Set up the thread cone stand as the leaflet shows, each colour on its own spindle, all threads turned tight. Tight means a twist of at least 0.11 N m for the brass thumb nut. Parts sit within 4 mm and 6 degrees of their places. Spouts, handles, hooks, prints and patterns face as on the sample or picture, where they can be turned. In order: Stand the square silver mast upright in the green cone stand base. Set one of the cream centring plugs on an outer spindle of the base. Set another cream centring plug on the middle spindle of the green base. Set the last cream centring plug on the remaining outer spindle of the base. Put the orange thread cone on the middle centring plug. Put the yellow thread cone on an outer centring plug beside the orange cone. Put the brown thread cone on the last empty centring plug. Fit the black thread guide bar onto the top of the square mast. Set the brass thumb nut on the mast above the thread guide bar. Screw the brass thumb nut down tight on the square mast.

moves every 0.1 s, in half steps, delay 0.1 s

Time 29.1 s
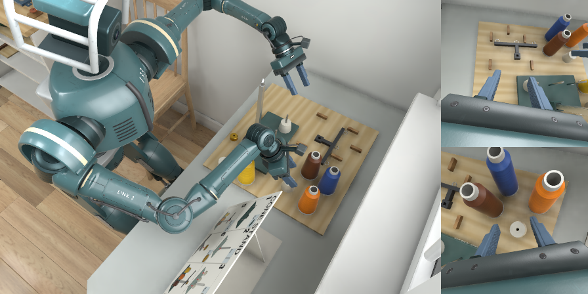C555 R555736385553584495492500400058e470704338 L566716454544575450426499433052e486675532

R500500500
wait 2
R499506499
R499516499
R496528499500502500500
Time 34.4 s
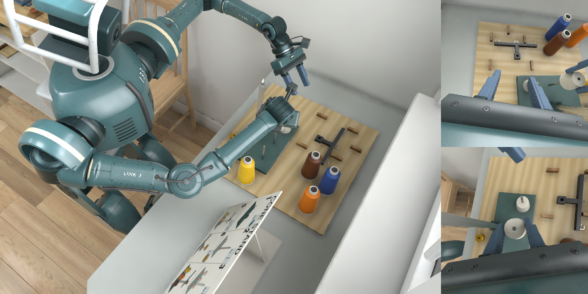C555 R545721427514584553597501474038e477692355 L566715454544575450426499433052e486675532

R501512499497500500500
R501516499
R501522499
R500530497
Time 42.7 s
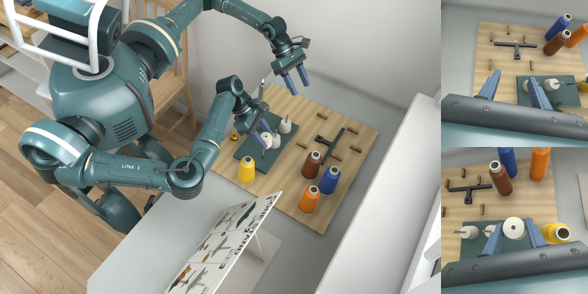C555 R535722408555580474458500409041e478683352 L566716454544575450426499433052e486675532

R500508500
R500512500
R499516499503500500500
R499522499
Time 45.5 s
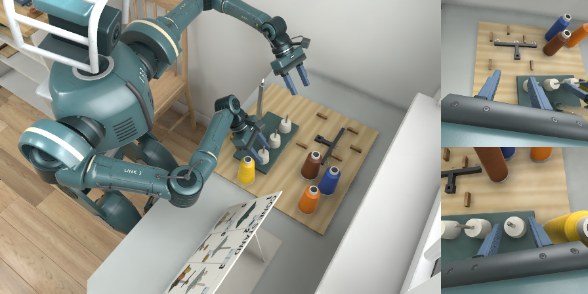C555 R534738408555580475458501409052e477690351 L566715454544575450426499433052e486675532

R527436462499506499500
R545446443498508496500
R557458430498508496500
R564468420498508496500
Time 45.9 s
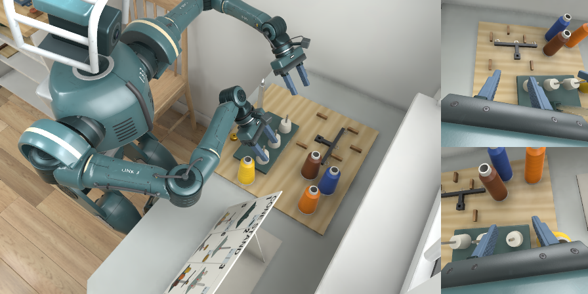C555 R541725399555578472453501411065e477683345 L566715454544575450426499433052e486675532

R567476420497508494500
R568484418497510494500
R566490417497510494500
R562498421497508494500
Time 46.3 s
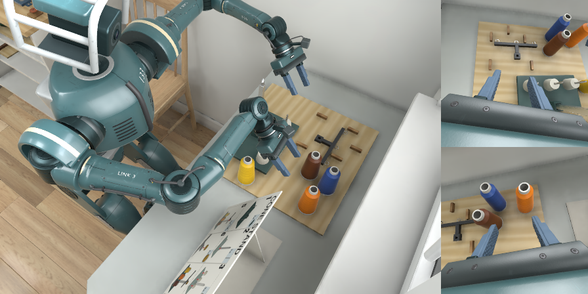C555 R555720380556576466447501415065e476681340 L566716454544575450426499433052e486675532

R557504427498508496500
R543508448497506497500
R526508469
R512506487
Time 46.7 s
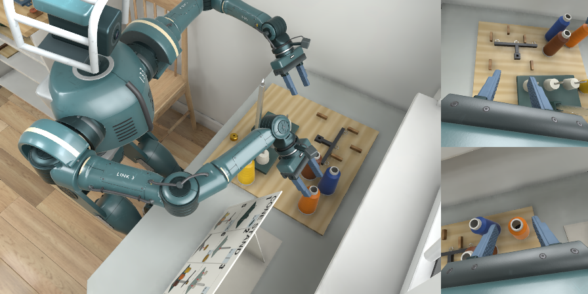C555 R566721366555574462443500418065e476681340 L566716454544575450426499433052e486675532

hold
hold
R499500501
hold
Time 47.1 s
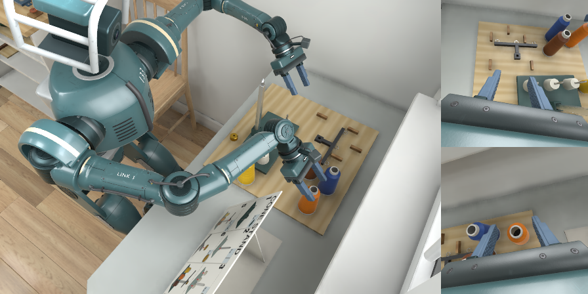C555 R567722365556574462443500418065e476681340 L566716454544575450426499433052e486675532

hold
R500510500
R500524500
R500542500500502500500
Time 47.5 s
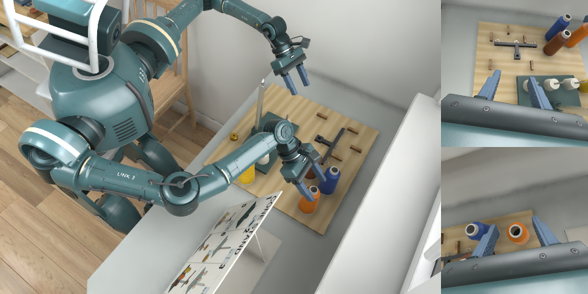C555 R567724365556574462443500418065e476682340 L566715454544575450426499433052e486675532

R501554501
R500554503
R499548501499500499500
R500534500
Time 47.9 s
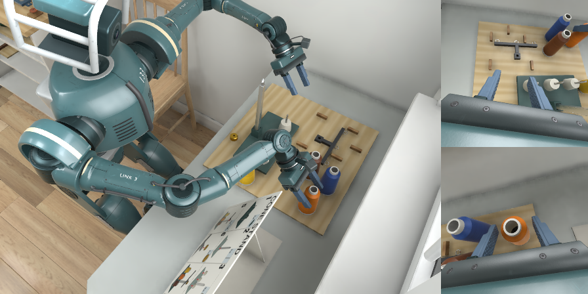C555 R567736365556573461442500418065e476688342 L566715454544575450426499433052e486675532

R501518501
R500508500
hold
hold
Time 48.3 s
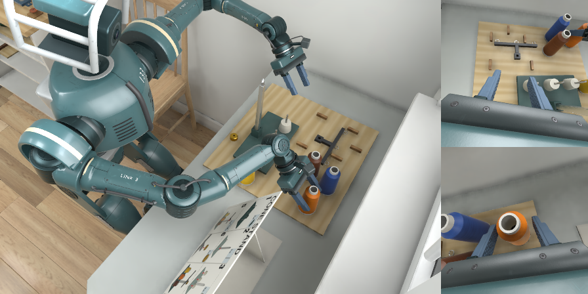C555 R567738365556573461442500418065e476689343 L566715454544575450426499433052e486675532

R500498500500500500497
hold
R500500500500500500497
R500500500500500500497
hold
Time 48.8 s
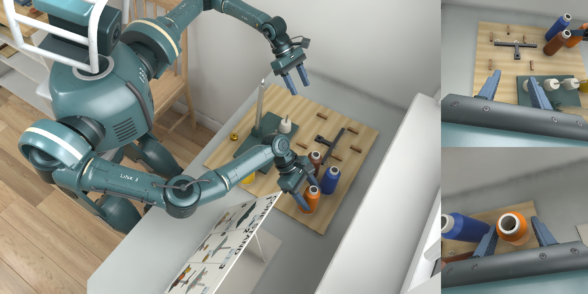C555 R567738365556573461442500418059e476689343 L566716454544575450426499433052e486675532

R500500500500500500497
hold
R500500500500500500497
hold
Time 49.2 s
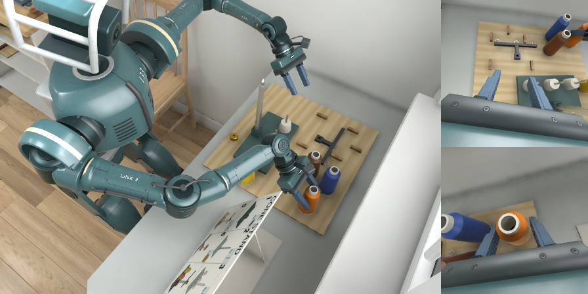C555 R567738365556573461442500418053e476689343 L566716454544575450426499433052e486675532

R500500500500500500497
hold
R500500500500500500497
hold
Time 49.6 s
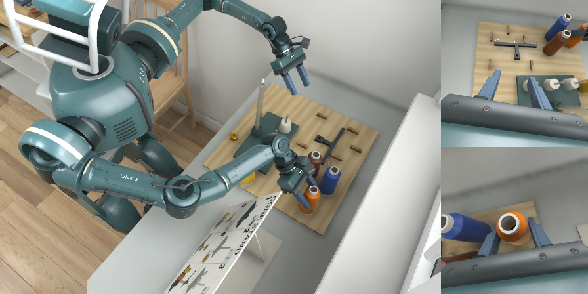C555 R567738365556573461442500418049e476689343 L566716454544575450426499433052e486675532

R500500500500500500497
hold
R500500500500500500497
R500500500500500500497
R500500500500500500497
hold
R500500500500500500497
hold
R500498500
R500490500
R500476503
R498452511500496500500
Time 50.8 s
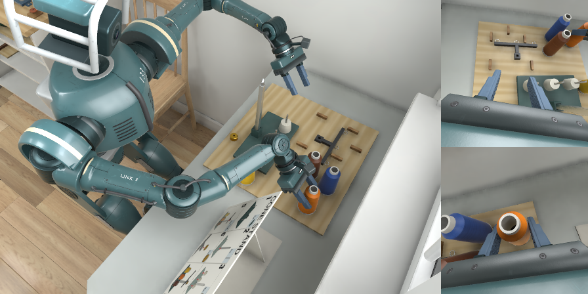C555 R567736365556573461442500418049e476688342 L566716454544575450426499433052e486675532

R494430521500490500500
R487420540500476500500
R482420560500462500500
R479430576500450500500
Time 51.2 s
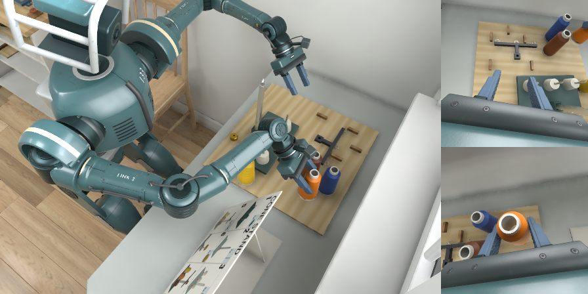C555 R565719374562573471458500409049e476680338 L566716454544575450426499433052e486675532

R475444586501442499500
R472458592501438499500
R469468592500436500500
R469476592500438500500
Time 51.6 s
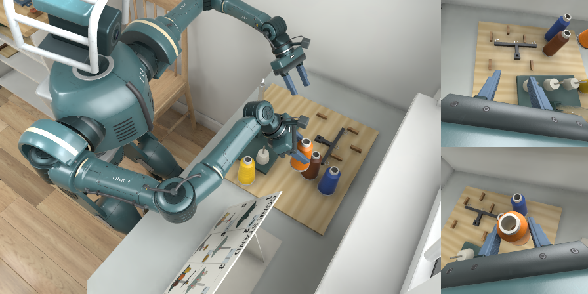C555 R559710394568573503503500400049e475677334 L566716454544575450426499433052e486675532

R468482590500438500500
R465490593500436500500
R465498590501438499500
R466510583501444499500
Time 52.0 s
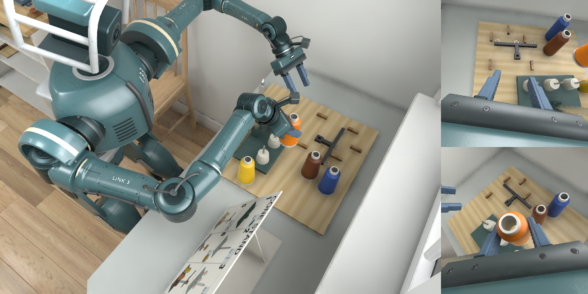C555 R551707414560573534549500413049e475678335 L566716454544575450426499433052e486675532

R471520572500452500500
R479524552500468500500
R487520532500482500500
R493512513500492500500
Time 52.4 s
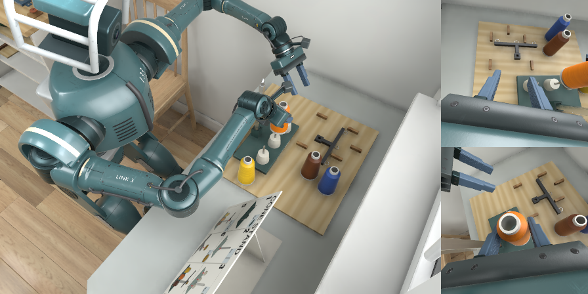C555 R547712426549573548570501428049e476682339 L566716454544575450426499433052e486675532

R497504503
hold
hold
R500506500
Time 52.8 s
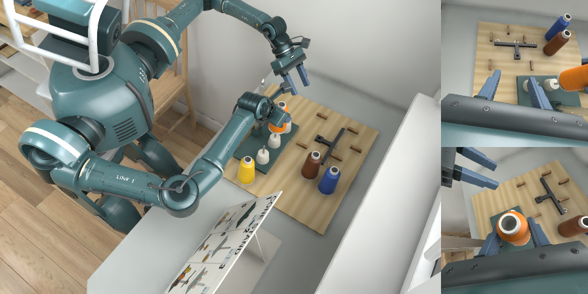C555 R546712427548573548570501429049e476682339 L566716454544575450426499433052e486675532

R500514500
R499528499499500499500
R499540499
R499550499499498501500
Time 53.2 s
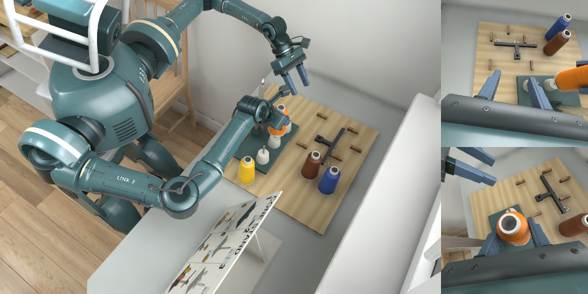C555 R546718427549573548570500429049e476685339 L566716454544575450426499433052e486675532

R501554499
R500552500500500500500
R500546500
R499538499
